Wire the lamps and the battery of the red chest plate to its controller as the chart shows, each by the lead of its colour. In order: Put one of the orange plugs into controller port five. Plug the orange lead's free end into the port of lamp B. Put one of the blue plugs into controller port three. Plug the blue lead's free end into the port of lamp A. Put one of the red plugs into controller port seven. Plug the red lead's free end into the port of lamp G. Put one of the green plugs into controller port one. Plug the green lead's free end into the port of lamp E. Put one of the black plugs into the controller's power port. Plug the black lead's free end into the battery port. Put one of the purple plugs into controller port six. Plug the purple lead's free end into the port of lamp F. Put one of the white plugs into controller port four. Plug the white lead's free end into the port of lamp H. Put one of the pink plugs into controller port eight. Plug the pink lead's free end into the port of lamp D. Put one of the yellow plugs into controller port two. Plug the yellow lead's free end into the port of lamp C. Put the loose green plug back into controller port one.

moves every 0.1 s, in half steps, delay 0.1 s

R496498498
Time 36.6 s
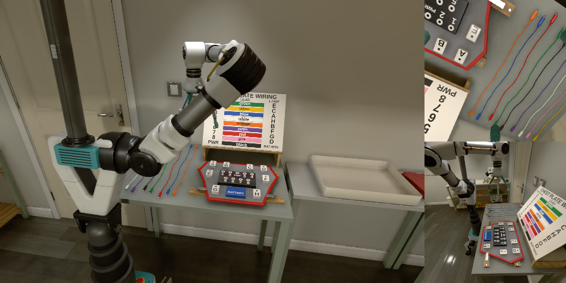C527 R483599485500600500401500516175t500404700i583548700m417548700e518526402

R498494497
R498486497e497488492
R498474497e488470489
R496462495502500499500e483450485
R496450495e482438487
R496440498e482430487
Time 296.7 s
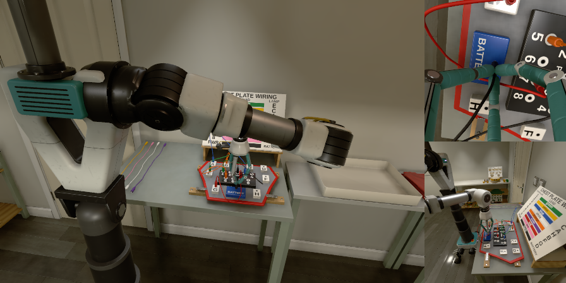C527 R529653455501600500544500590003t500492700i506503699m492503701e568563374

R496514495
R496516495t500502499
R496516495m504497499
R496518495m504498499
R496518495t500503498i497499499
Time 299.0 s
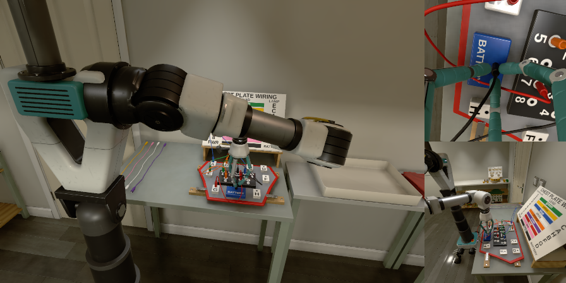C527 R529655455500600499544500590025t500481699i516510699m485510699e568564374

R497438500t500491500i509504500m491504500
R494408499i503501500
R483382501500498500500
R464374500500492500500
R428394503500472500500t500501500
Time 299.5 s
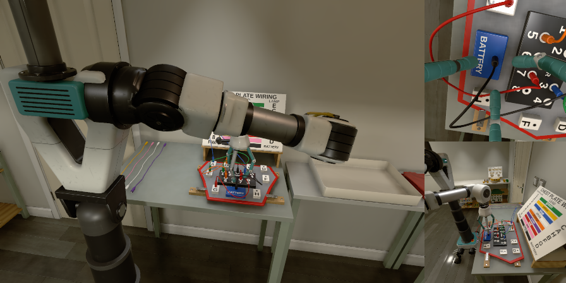C527 R528641455500600500544500590050t500468699i527516700m473516699e569558374

R398422507498448501500
R369456509498420501500
R356478512498398501500
R348494511498384501500
R346500513498378501500
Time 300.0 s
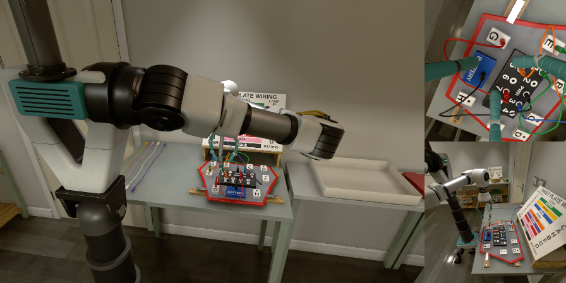C527 R507629457500600500501500600050t500469699i527516700m473516699e564567389

R343502512498376501500e436550610
R343506512498378501500e436524615
R343518512498386501500e432518613
R345536511500398503500
R345554511500410503500
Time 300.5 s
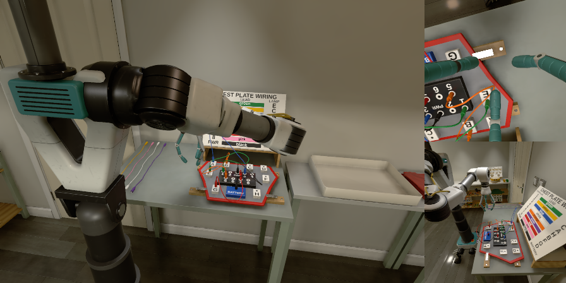C527 R477631460500600498427501569050t500469699i527516700m473516699e549575413

R348568511500418503500
R347576510500424503500
R346580513500426503500
R345580511500428503500
R348580511501428502500
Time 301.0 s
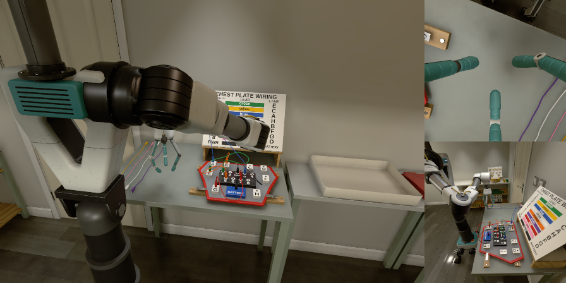C527 R447645462500600496402500520050t500469699i527516700m473516699e527585429

R348580511502428503500
R354578509502430503500
R374568509501440504500
R400552506501454504500
R437532504501470502500
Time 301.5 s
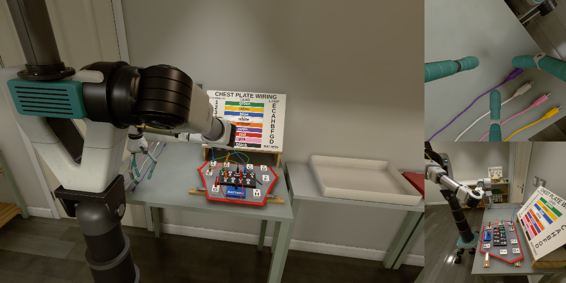C527 R419660465500600496404499474050t500469699i527516700m473516699e504590439

hold
R487504500501494502500
R496500498
hold
hold
